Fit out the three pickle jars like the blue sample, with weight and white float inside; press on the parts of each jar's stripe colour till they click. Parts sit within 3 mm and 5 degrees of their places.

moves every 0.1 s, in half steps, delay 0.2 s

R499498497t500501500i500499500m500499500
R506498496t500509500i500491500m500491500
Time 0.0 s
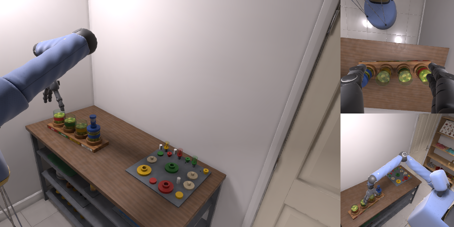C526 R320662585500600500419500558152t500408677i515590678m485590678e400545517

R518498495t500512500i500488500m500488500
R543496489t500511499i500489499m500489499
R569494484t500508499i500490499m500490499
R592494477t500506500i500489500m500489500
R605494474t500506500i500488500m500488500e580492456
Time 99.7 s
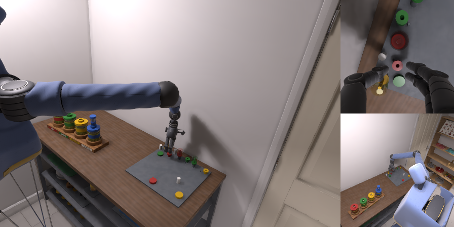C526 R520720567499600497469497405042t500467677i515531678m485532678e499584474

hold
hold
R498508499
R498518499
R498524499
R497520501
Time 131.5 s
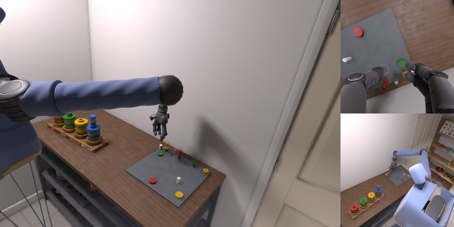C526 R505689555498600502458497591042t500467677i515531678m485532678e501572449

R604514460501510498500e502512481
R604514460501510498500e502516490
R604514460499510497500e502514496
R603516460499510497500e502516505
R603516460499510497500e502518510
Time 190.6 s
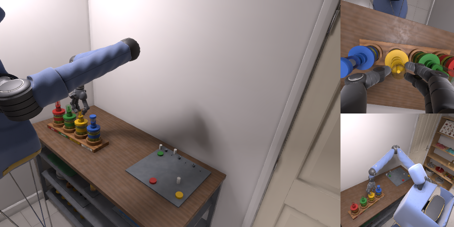C526 R356677601495600503412494547035t500472675i515529677m485529677e447553548

R531428495t500501502i500498501e525460461
R561450491t500503501i500497501m500496501e544474448
R588478490t500503500i500496500m500497500e559492439
R605502487t500504499m500497499e564508437
R610520487t500513496i500490497m500490497e564518439
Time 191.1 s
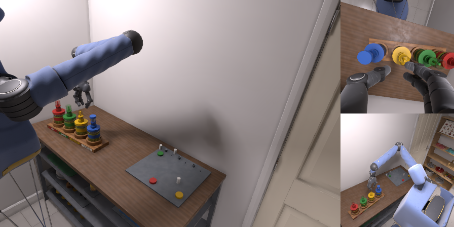C526 R371665599495600503412494547030t500474676i515526678m485526678e455543536

R607528488t500503499i500498499m500497499
R603532486499500497500t500496501i500501501m500502501
R604532485e549524446
R604532485e545522446
R606532485e547524442
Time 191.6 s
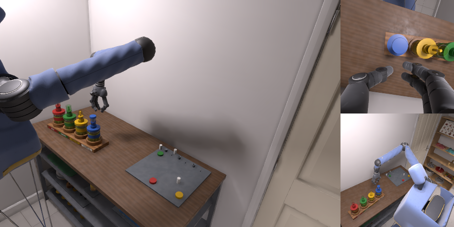C526 R400673596495600502412495547027t500475676i515524678m485524678e471549521

R608532486499502497500
R608532486
R605532487e537528449
R605530487e532522451
R606530485e528522454
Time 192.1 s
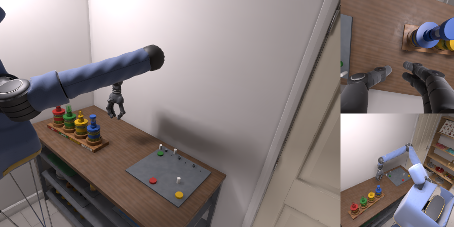C526 R428682593496600502412495547028t500474676i515524678m485524678e482555506

R606530485499500497500e527524457
R606532485e526526459
R607532488e521524465
R607532488e519526469
R605532487500500496500e518528471
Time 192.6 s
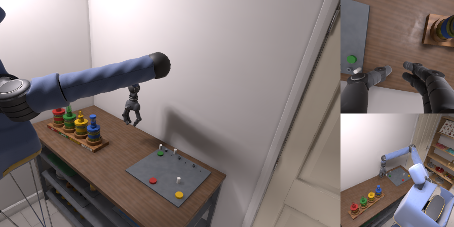C526 R454690591496600501412496547028t500474676i515524678m485525678e489560494

R606530485e524552467
R606530485
R606532485
R605536487
R599544486e509542491
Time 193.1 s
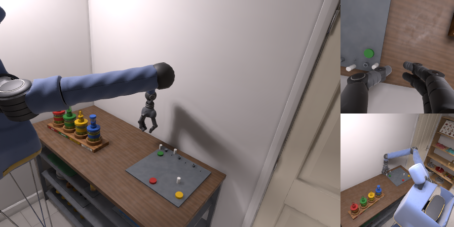C526 R486700587497600501412497547028t500474676i515524678m485525678e494569487

R592552488e509556495
R567560489e505558503
R541560493
R516546499
R503526499
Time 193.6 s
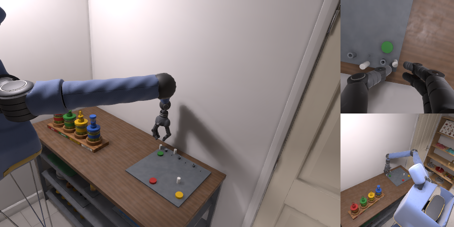C526 R504714585497600501412497547028t500474676i515524678m485525678e496581485

R496510500
R494504499
hold
R498498499
hold
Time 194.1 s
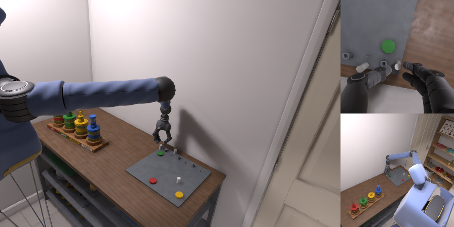C526 R504718585497600501412497547028t500474676i515524678m485525678e496583486

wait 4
R496494500
hold
hold
R498498499498500499500
hold
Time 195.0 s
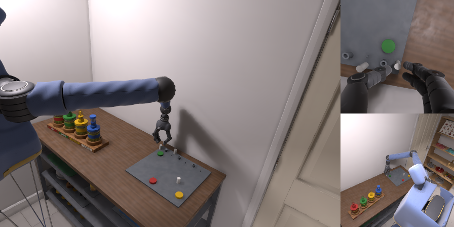C526 R504718585497600501412497547028t500474676i515524678m485525678e496583486

R497502501
R496512500
R496518500
R497520501
R497514501
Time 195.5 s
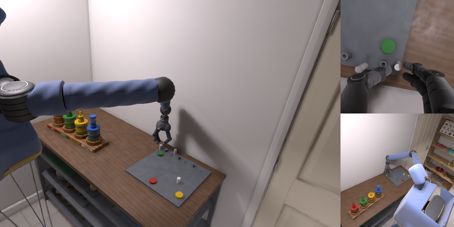C526 R504721586498600500412498547028t500474676i515524678m485525678e495585487

R496508498
R496502498t500504500i500495500m500496500
R496500498
R498500499i500495500m500496500
R498500499t500504500i500495500m500496500
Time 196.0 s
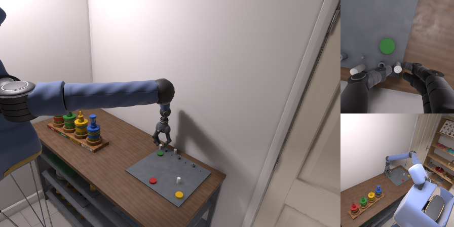C526 R504724586498600500412498547022t500477676i515521678m485522678e495586488

R498500499i500495500m500496500
Rt500504500i500495500m500496500
R498498499t500504500i500496500m500496500
Rt500499500i500499500m500496500
Rt500501500i500498499m500500499
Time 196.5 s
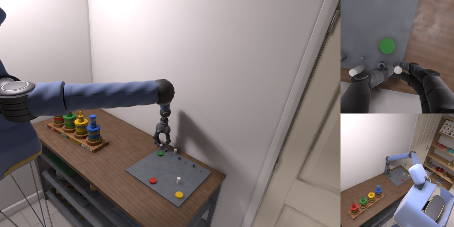C526 R504724586498600500412498547012t500481676i515516678m485516678e495587488

Rt500503499i500496498m500499499
Rt500507498i500494498m500497499
R496490498t500507497i500494498m500496499
R496478498i500494498m500496499
R496462500t500504499i500495499m500498500e500482500
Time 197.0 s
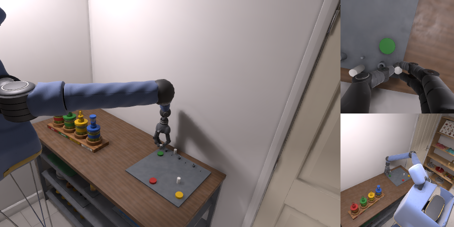C526 R504724586498600501412498547009t500483676i515515678m485514677e495587488

R488448501m500498499
R468438507
R440436514i500495498
R417438521500500500500
R401450522t500506498i500494498m500497499e490478522
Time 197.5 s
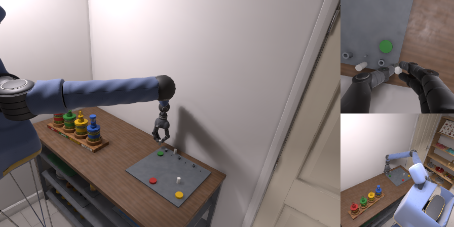C526 R498712587498600501412498547010t500482676i515514678m485514677e495580486

R393460525e487478529
R391466526t500507497
R392466527i500493497m500496499
R393466525t500506498i500494498m500497499
R393468525t500504499e482488543
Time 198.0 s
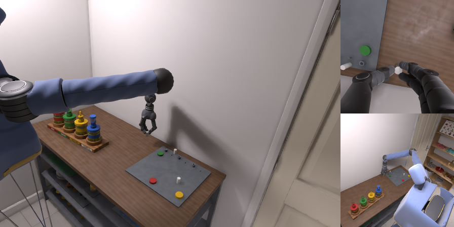C526 R469701594498600501412498547009t500483676i515514678m485514677e492574493

R392468525i500495498e477484549
R391466526e478488547
R391468526e474490552
R393466525e471486553
R393466525e468488555
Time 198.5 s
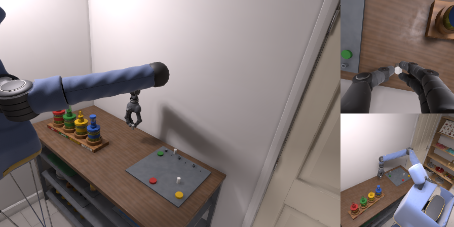C526 R445694600498600501412498547009t500482676i515514678m485514677e486570505

R393466525e468492554
R391466526e465490556
R391468526e462488557
R392468527502500501500e452470560
R393466525e444452560
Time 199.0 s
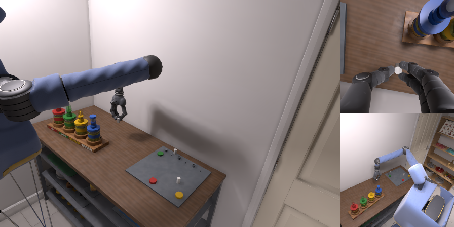C526 R414685607498600501412498547009t500482676i515514678m485514677e476566521

R392466525e441460561
R392466525e444478560
R393468525e444490558
R393466525e443492557
R393468525e439488555
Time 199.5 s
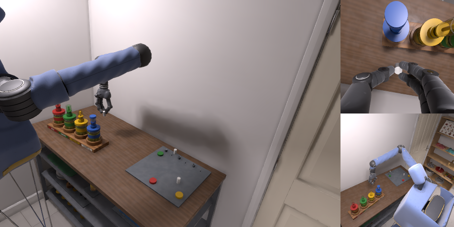C526 R389678613498600502412498547009t500482676i515514678m485514677e461556537

R392466527
R392468525
R392468525e421470551
R393470525e413450545
R391468526e414462544
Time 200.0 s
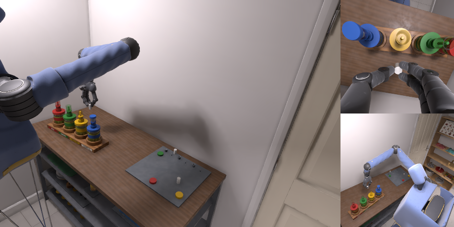C526 R359669621498600501412498547009t500482676i515514678m485514677e442551551

R392470525e418482543
R392472525
R392474527
R391476526
R391476526e412498536
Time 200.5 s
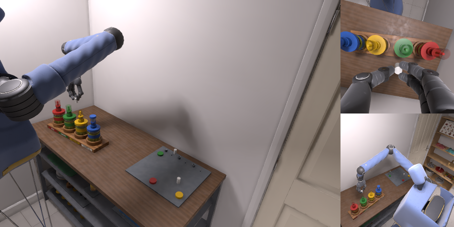C526 R334663627498600501412498547009t500482676i515514678m485514677e419545563

R389482526e407498534
R389486526e405502533
R399498522e413512530
R421514518e431520525
R448526511
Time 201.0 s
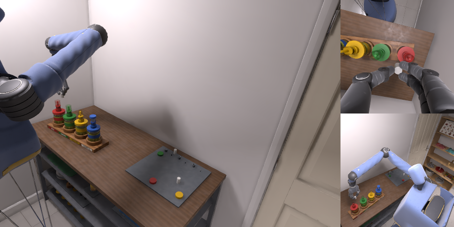C526 R307659633498600501412498547009t500482676i515514678m485514677e394544571

R476522504
R496514498
R502508496
hold
R499500497502498501500
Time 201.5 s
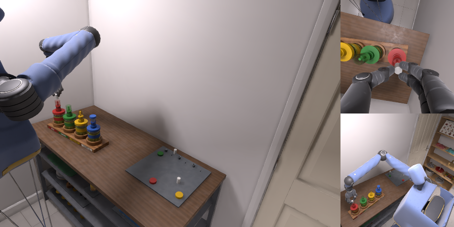C526 R300665635498600501412498547009t500482676i515514678m485514677e388548574

hold
hold
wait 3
R502498496
hold
hold
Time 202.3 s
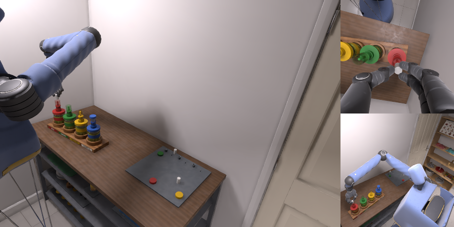C526 R300665635498600502412497547009t500482676i515514678m485514677e389548574

hold
R496504498496500503500
R496512498492500503500
R499520497
R499522497
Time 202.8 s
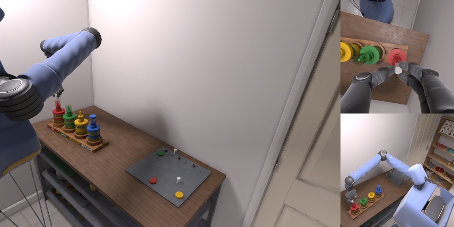C526 R300667635496600498412497547009t500482676i515514678m485514677e389550574

R497522496
R497520496t500504499i500497499m500499500
R499514497t500501500i500499500
R500510500t500499500i500501500m500501500
Rt500498500i500502500m500502500
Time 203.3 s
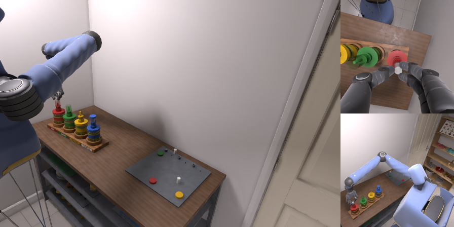C526 R300672635496600498412497547010t500482677i515515679m485515677e389554576

R499502497t500497500i500503500m500504500
Rt500496500i500503500m500504500
Rt500498500i500503500
Ri500504499m500502500
hold
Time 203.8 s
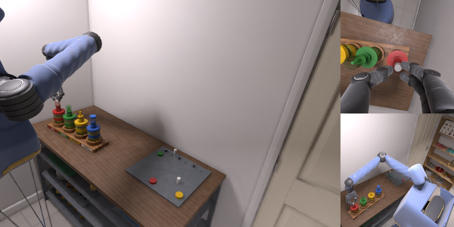C526 R300673635496600498412497547019t500478677i515519679m485519677e389555576

Ri500502500m500502501
hold
R499496497
R501484498
R506474496t500496500i500503500m500504500
R534468489e533478487
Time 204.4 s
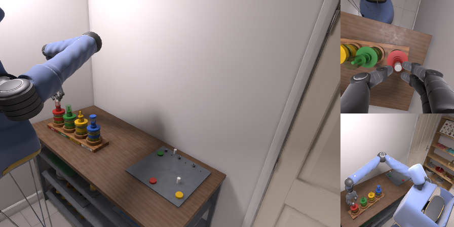C526 R300672635496600498412497547021t500478677i515522678m485521678e389554576

R564470481e561476478
R592478472e587482470
R606490467e597492466
R612498468e599494462
R612504468e594494460
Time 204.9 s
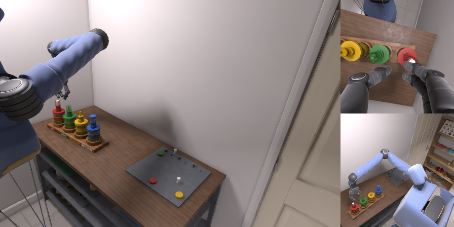C526 R318667630496600499412497547028t500474677i515524678m485525678e406549569

R610508467
R607510468
R607512470
R607514470e582504452
R607516468501502498500e579504449
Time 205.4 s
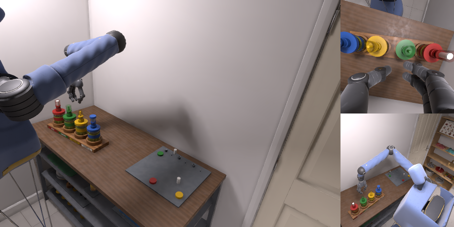C526 R347669622496600499412497547028t500474677i515524678m485525678e431549558

R607516470e578506446
R607520468e576514445
R607518470e570510444
R607520468e569512442
R607518470e565512442
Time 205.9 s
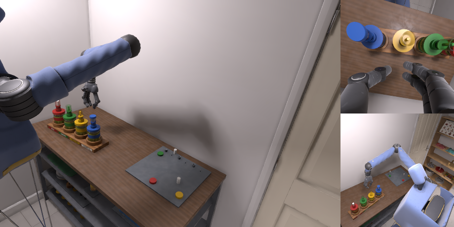C526 R376674615496600499412497547028t500474677i515524678m485525678e452550543

R607522470e563514441
R605520469e559514439
R607520468501500498500e558516437
R607520470e553516439
R607520470e551516438
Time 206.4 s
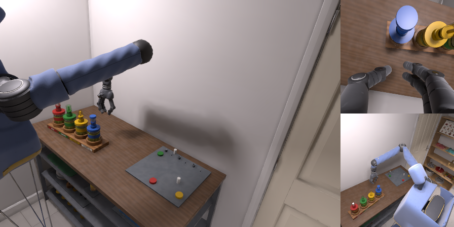C526 R408681607496600500412497547028t500474677i515524678m485525678e468553526

R607520470e546516440
R607520468e543516441
R607518470e540518442
R607518470e538518443
R605520469501500498500e535520444
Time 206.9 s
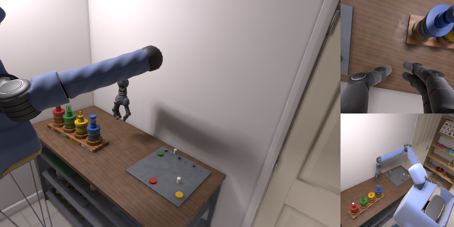C526 R434686600496600500412496547028t500474677i515524678m485525678e481556510

R607520470e532518445
R607520470e534536445
R607520468e535548444
R607520468e530542450
R607518468e521526459
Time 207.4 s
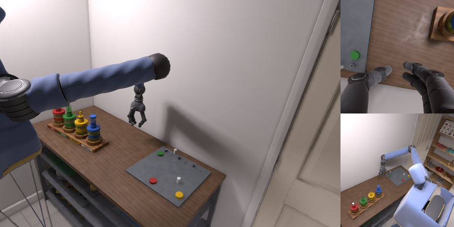C526 R463692593496600500412496547028t500474677i515524678m485525678e490563494

R607518470e517520464
R607520470502500496500
R607518470e519542465
R607518470
R607520468
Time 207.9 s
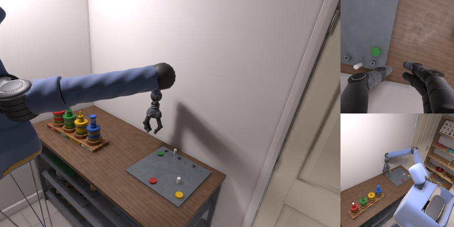C526 R494698585496600501412496547028t500474677i515524678m485525678e495570483

R607520470
R605522469
R602530470
R596540474e504548500
R571552480
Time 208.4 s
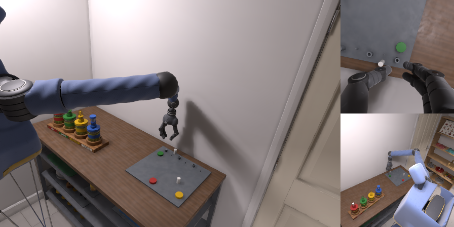C526 R523706577496600501412496547028t500474677i515524678m485525678e498576478

R544558485
R518544495
R502528496
R496510500
R495504497
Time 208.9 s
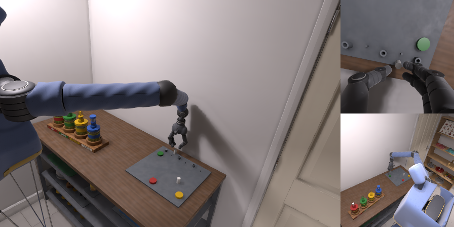C526 R532718575497600501412497547028t500474677i515524678m485525678e498586480

hold
hold
R497496501
hold
hold
hold
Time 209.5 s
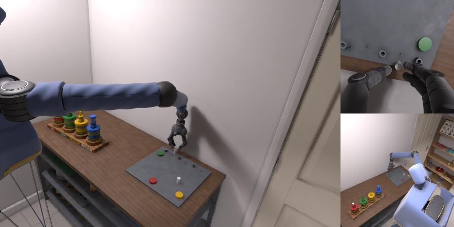C526 R532718575497600501412497547028t500474677i515524678m485525678e498586480

hold
R494494499
hold
R496496500
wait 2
R496506500
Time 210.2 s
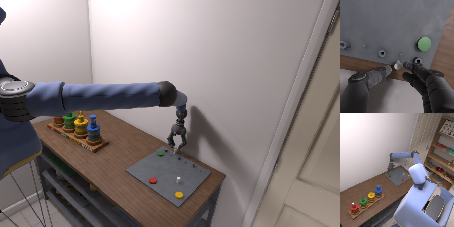C526 R531718575497600501412497547028t500474677i515524678m485525678e498586480

R496516500
R496520500
R498516499
R496508498
R496504498t500505500i500495500m500495500
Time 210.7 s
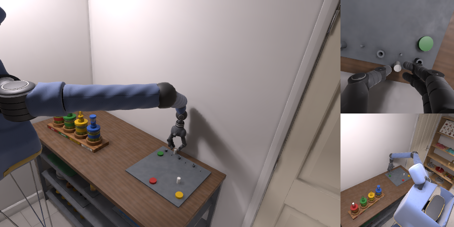C526 R531723575497600501412497547028t500474677i515524678m485525678e498588481

R496500498t500506500i500494500
R496500498t500506500m500495500
R498500499t500506500i500494500m500494500
R498500499t500506500i500494500m500495500
Rt500505500i500494500m500494500
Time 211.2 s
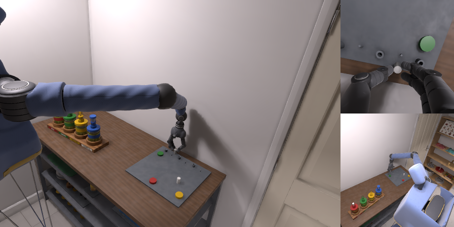C526 R531724575497600501412497547013t500482677i515517678m485518678e498589481

R496498498t500502499i500498499m500499499
Rt500504497i500496497m500498498
Rt500507497i500495497m500496498
hold
hold
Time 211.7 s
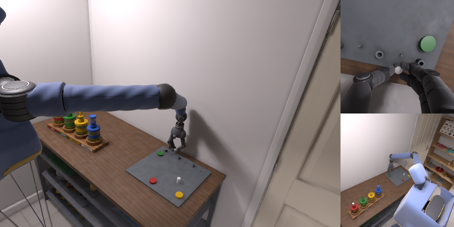C526 R531724575497600501412497547010t500484676i515516678m485515677e498590481

R496484500t500504498m500498499
R496468500
R491450500
R479440501i500496499e501470494
R451434510
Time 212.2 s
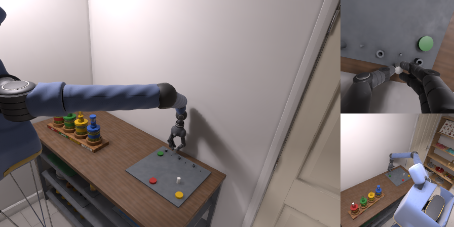C526 R530718575497600501412497547009t500484676i515516678m485515677e498587479

R421436518500500500500
R399446523
R391458522t500506498i500494498m500497499
R388464523m500496499e494484517
R388468523t500507498i500493498e493482519
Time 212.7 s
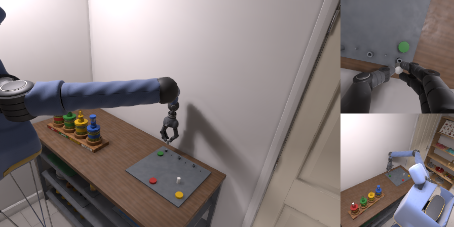C526 R511705580498600502412497547009t500484676i515516678m485515677e498579476

R387466525
R387468525
R387468525
R388468523e488486536
R387468525t500505498i500494498e486482540
